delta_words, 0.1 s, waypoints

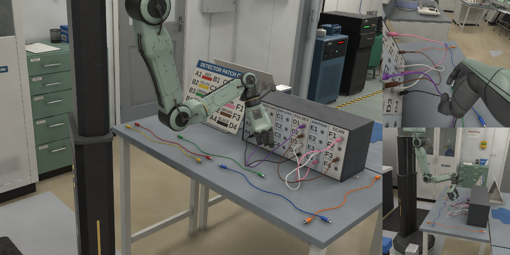R 345 706 1627, 34 91 23, 7 22 -97, 15, tips 22 32 129, 23 80 130, 8 53 89, -13 49 79. Base. Camera 831, 2 37 93, 100 -4 0

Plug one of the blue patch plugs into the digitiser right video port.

R right 11 down 6 near 89 tipnear 4 cw 10 tipright 1 close 1t500500500i500500500m500500500r500500500 B500500500
